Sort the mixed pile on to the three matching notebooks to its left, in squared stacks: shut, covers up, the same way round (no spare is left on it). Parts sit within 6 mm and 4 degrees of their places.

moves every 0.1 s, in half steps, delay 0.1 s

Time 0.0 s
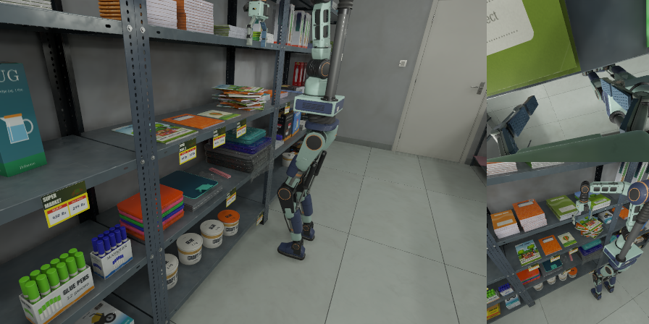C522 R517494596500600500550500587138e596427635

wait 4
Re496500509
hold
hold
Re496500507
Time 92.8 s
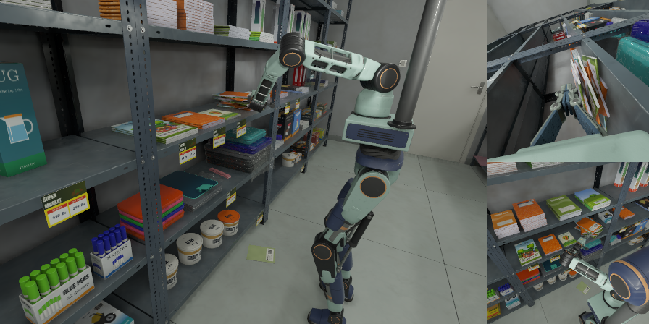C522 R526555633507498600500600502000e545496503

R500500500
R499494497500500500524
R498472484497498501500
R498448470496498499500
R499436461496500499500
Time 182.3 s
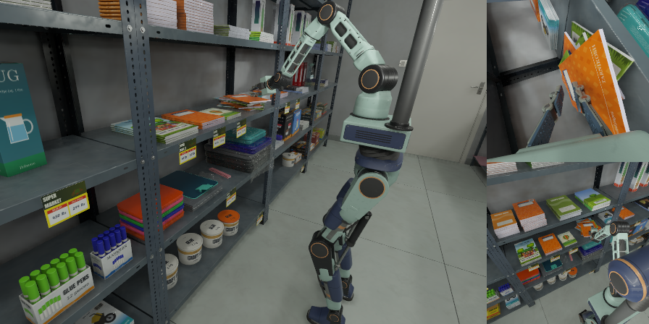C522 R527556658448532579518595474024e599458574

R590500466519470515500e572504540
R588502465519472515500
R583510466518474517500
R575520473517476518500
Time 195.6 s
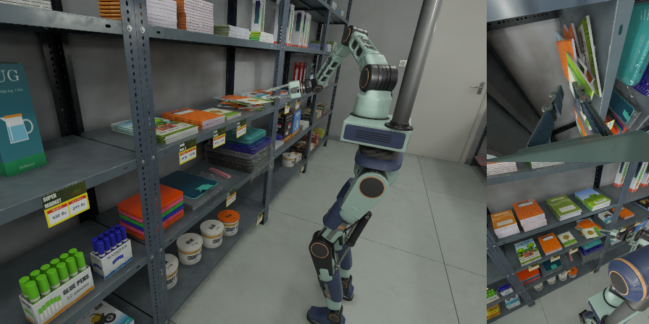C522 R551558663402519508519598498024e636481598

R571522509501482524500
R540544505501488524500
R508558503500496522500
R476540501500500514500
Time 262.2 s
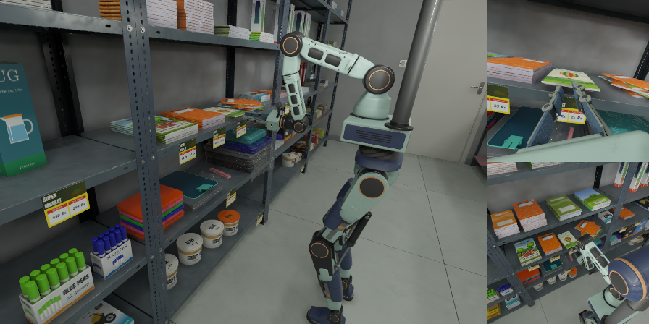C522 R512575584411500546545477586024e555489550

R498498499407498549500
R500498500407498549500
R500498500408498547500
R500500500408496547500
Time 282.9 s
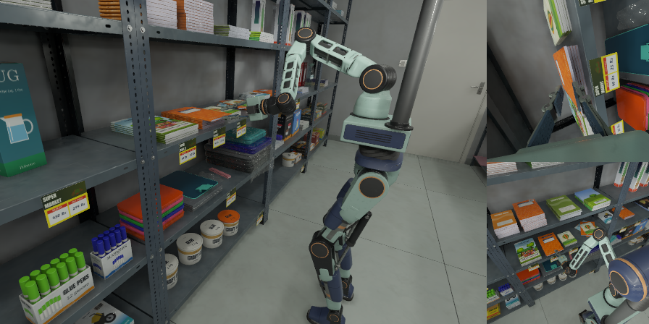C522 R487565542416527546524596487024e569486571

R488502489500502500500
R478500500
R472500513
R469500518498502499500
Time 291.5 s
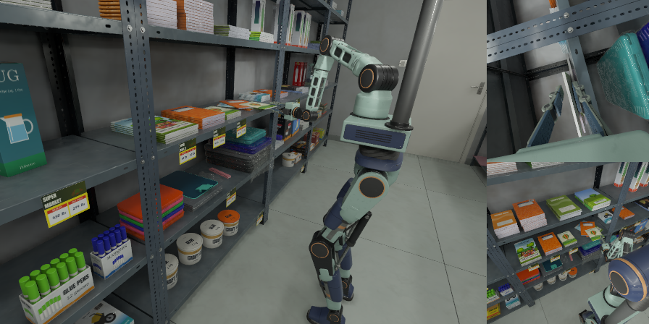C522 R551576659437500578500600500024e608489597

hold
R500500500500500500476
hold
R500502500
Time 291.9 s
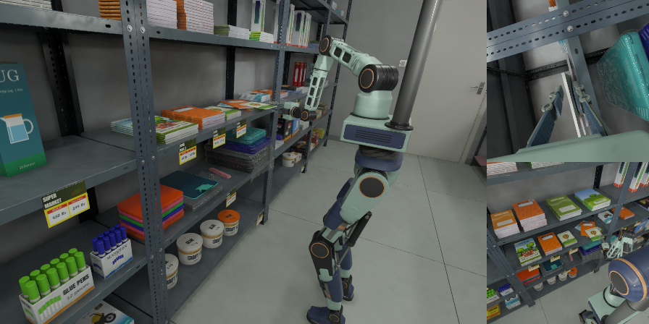C522 R551576659437500578500600500020e608488597

hold
hold
hold
hold
R500498500
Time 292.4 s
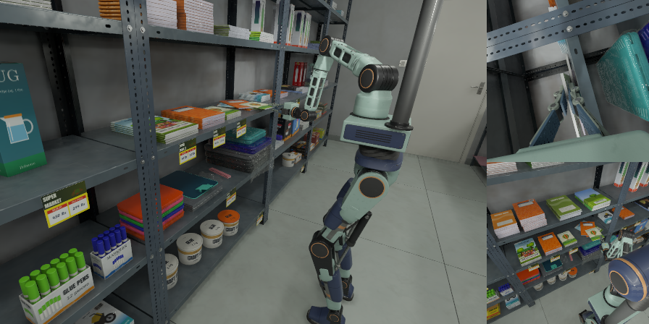C522 R551576659437500578500600500005e608489597

R500492500
R500476500502500501500
R500462500502500504500
R500470500
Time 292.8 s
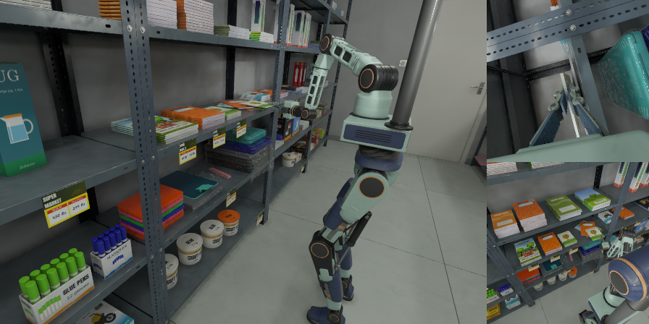C522 R551570659437499578499600501005e609485596

hold
R500498500
R500500500502500501500
hold
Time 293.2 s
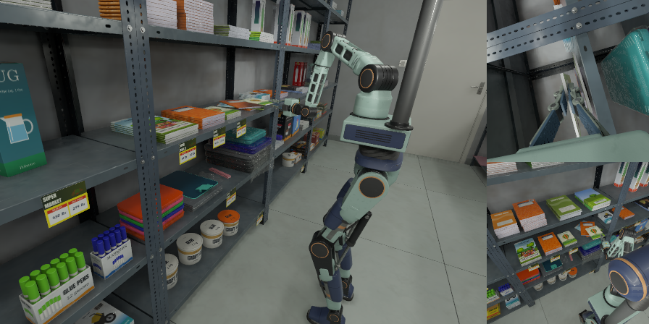C522 R551570659437498578499600501005e609484596

R496498495
R476496464500498500500e479494491
R453494433500496500500e465492484
R441492420502496501500
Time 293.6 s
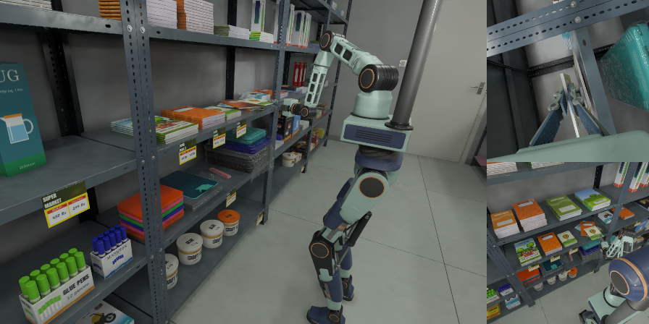C522 R546569652436499577499600501005e605483594

R441494420501496503500
R441494420499494502500
R440496417500494500500
R441496420502496501500
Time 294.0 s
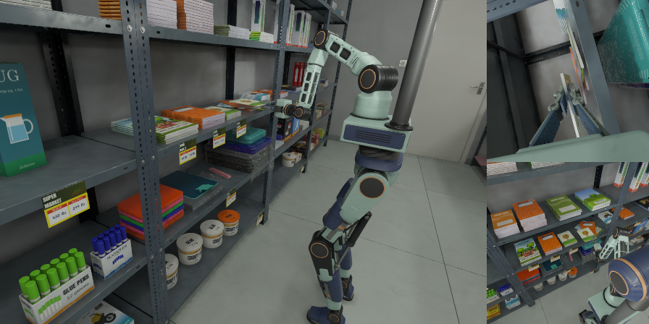C522 R533568634433498575499600501005e597483590

R442498421502496501500
R441498420499494502500
R442498421499494502500
R442500418502494501500
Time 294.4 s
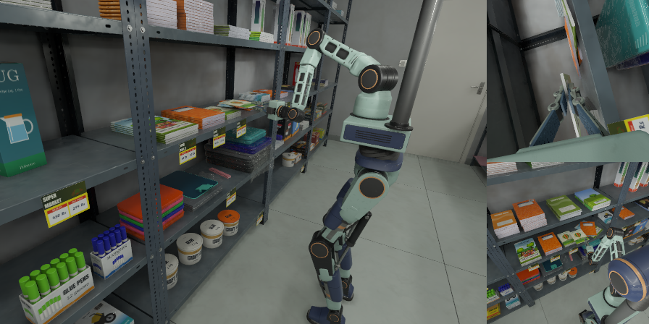C522 R520568616431498573499600501005e587485586

R441500420502494501500
R446506426
R454514436499496502500
R472526462
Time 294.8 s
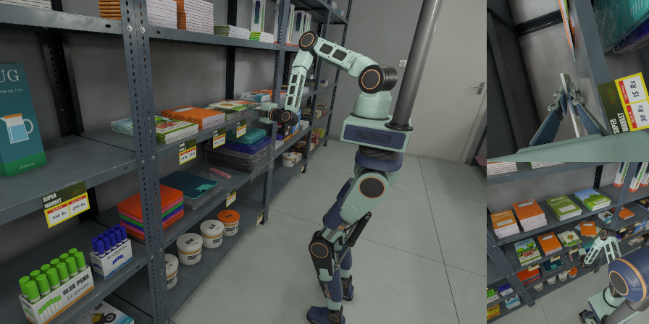C522 R508569600429498571498600501005e577490581

R489534488500498500519
R500524500
hold
hold
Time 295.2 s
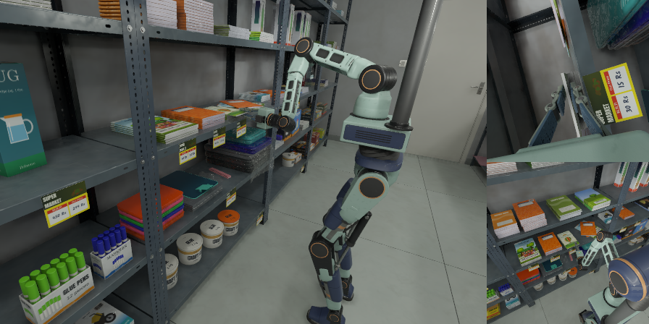C522 R507574598429498570498600501024e575495580

R506500494
R531500468498500499500
R554500445496498495500
R534492456492490490500
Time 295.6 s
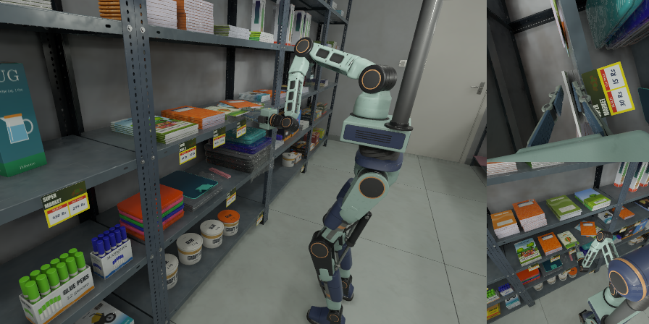C522 R513574591428500570500600500024e575494580

R504486479487480487500
R489484491485476483500
R487482491486474478500
R486482488486474478500
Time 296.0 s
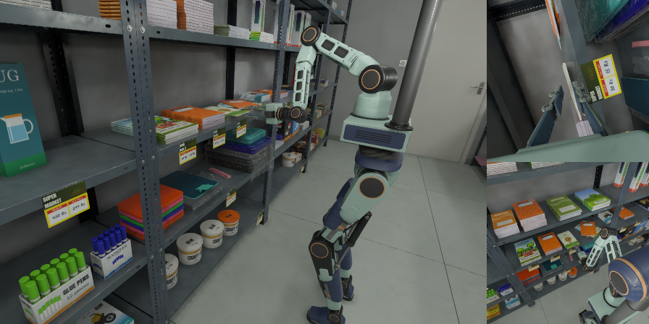C522 R512570588418519554516598490024e583477579

R489484491487478479500
R496490495493486488500
R499496497498494496500
hold
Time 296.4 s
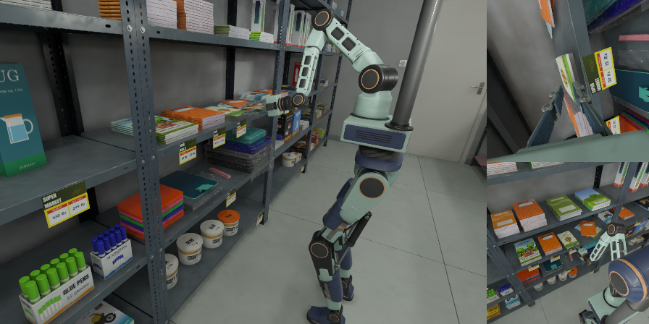C522 R511568587415527546524596487024e591466576

hold
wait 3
R501500503
hold
hold
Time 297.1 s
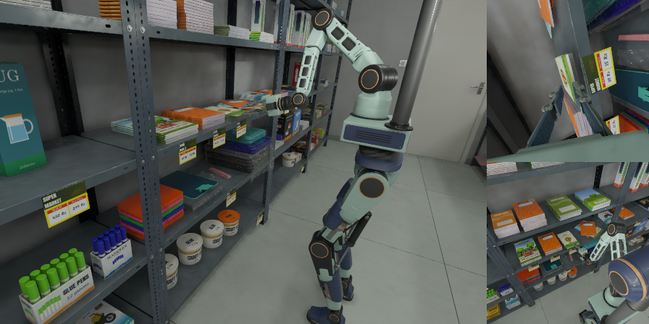C522 R511568587415527546524596487024e591466576

hold
R501500498
R498500499500502500500
R484500506
R467498517
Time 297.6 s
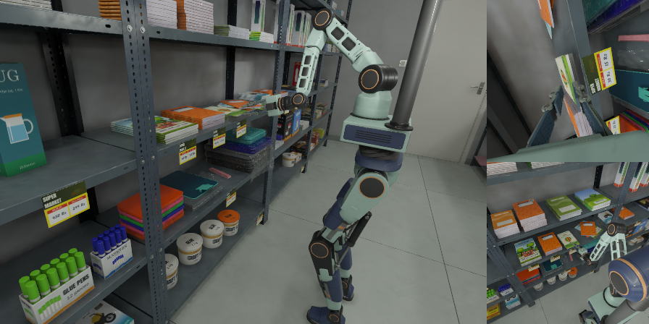C522 R509568588416527546524596487024e590466575

R461498522
R460500524
R461500522
R464500522500498500500
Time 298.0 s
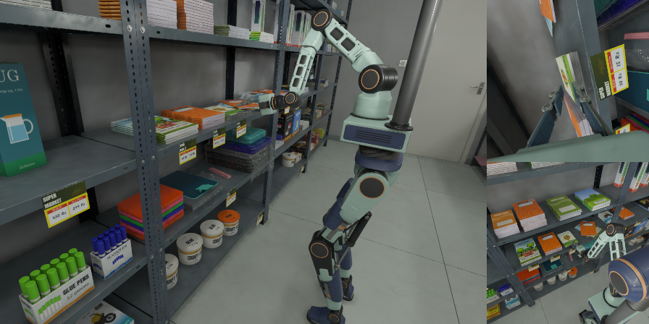C522 R501568592416527547523596487024e589467575

R478500512
hold
R500500500
hold
R506498502
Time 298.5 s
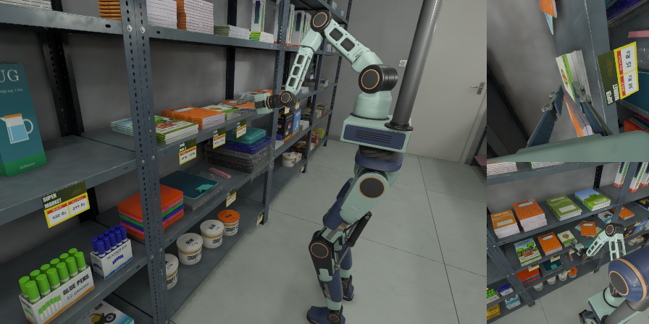C522 R498568594415527546524596487024e588468575

R532490507504502505500e507496504
R558482517509504516476e514508519
R560488543513504523500
R550500569517504528500
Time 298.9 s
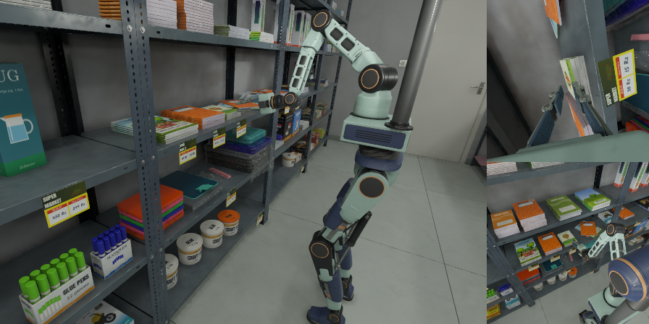C522 R506566597414519548516598491021e591470580

R547502584518506531500
R552500588516506530500
R552492588513506523500
R554486589510506514500
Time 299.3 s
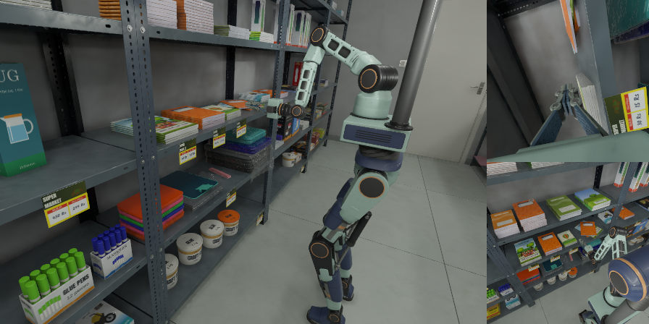C522 R517566615415495552495600502000e597484591

R554478589503506502500
R552472588496508492500
R550464587490508486500e542426477
R550462584486506481500
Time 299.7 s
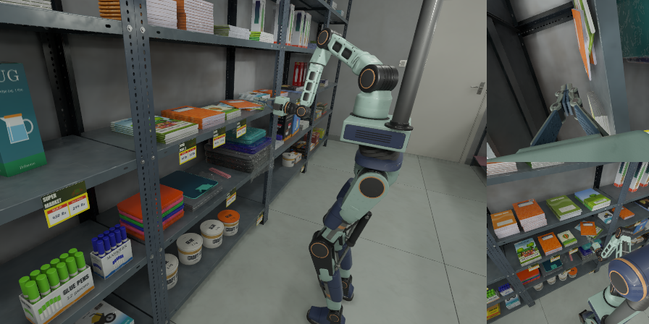C522 R529560634418495556495600503000e606475590

R549460581484506477500
R547462577486506478500
R531476547490506486500
R509494516
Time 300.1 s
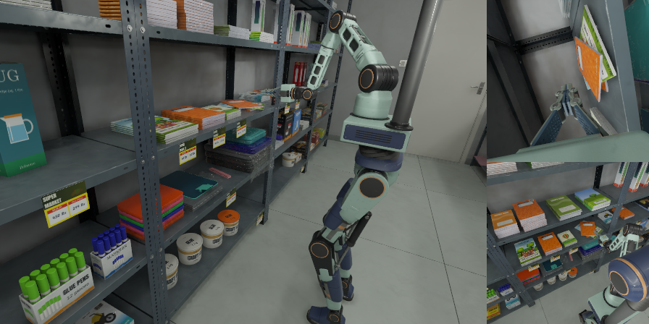C522 R539552651420512559510599493000e614461583

hold
R498500499
R495502504500502500500
R464516524496512495500
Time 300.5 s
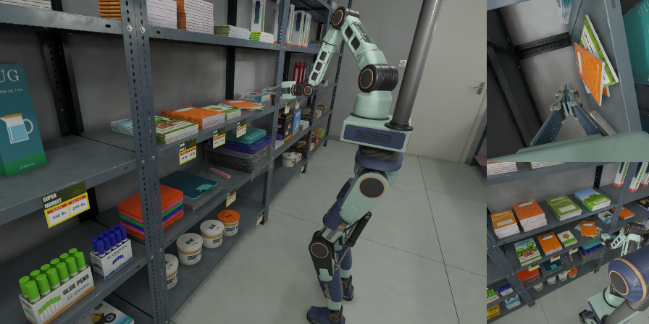C522 R539552652421514560511599491000e614461582

R431530543491524489500
R415538549486530486500
R416536550486530486500
R416538550484530487500
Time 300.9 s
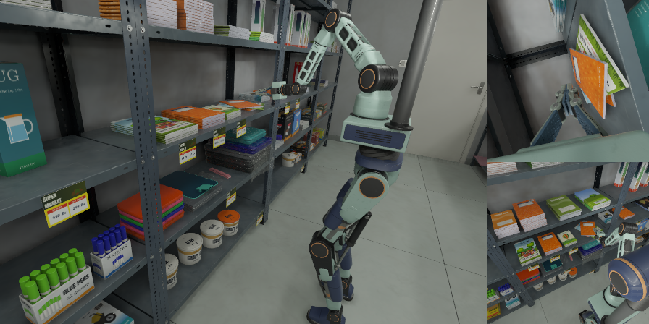C522 R524558662434524571516597482000e599465581

R418538551483532489500
R415540549482532488500
R420540545483528489500
R441544528489518495500
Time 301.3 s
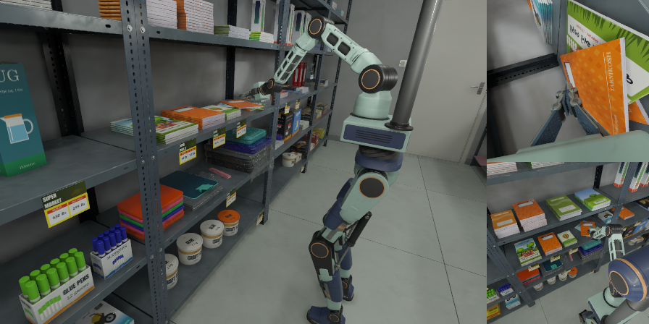C522 R507567674454538580519592467000e579477575

R469546511494510498500
R509528494
R537512477
R554514469
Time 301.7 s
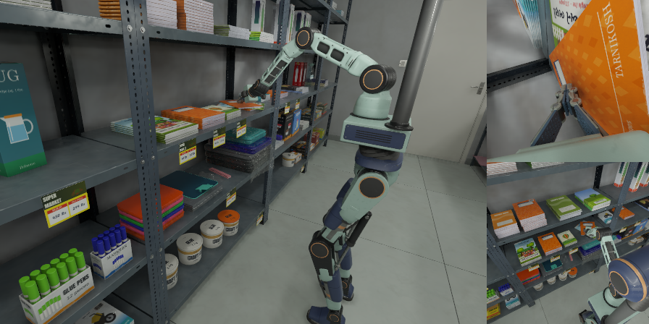C522 R503573675460541582518591463000e576480574

R557514468
R556514470e521468497
R552514472
R536512483
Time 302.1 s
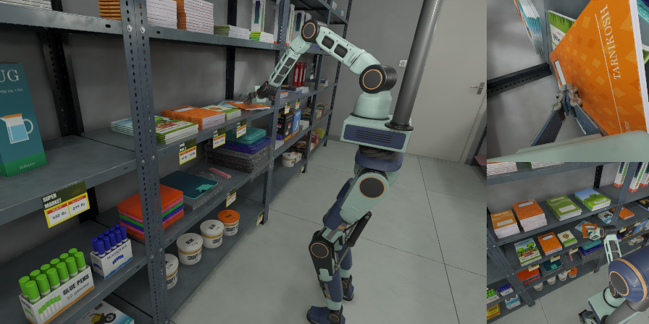C522 R514573669459541582517591463000e581473574

R514512493
hold
hold
R504486498
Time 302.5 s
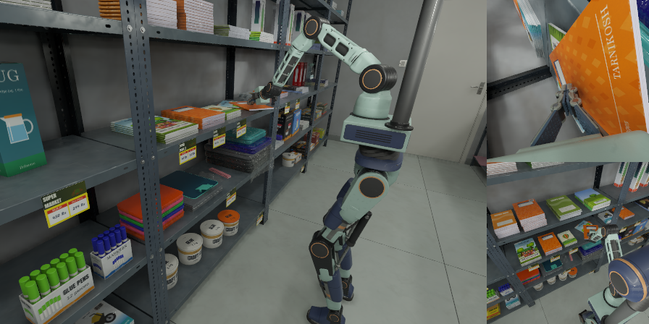C522 R517573667459541582518591463000e582472574

R511464495498500499524
R540462479508494503500
R573484460517488507500
R587498452519484511500
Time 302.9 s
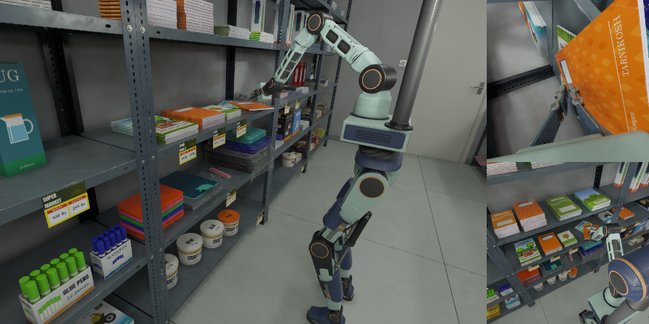C522 R524567664457538582518592466016e588465574

R587500450518484512500
R588500448520484513500
R587500450520484513500
R582510453519484515500
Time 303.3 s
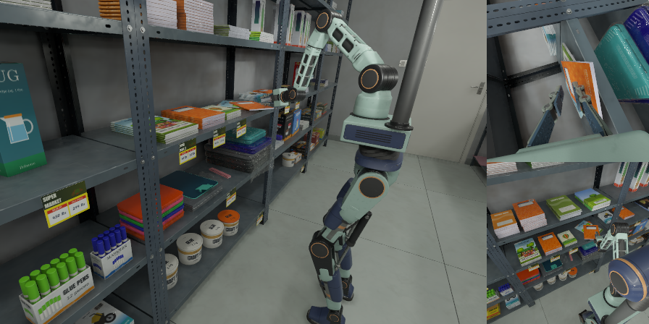C522 R543567652445522580513598482024e598466580

R573520460521486516500e517568554
R544544477521490516500
R512560496519496515500
R489544517512500511500
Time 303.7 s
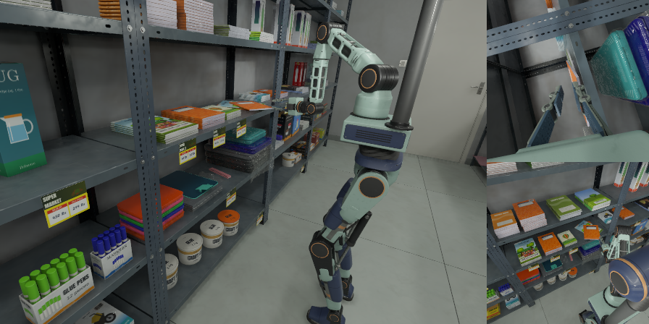C522 R555575646436502577502600498024e599485592

R474516531
R468500537
R469500535
R483500522
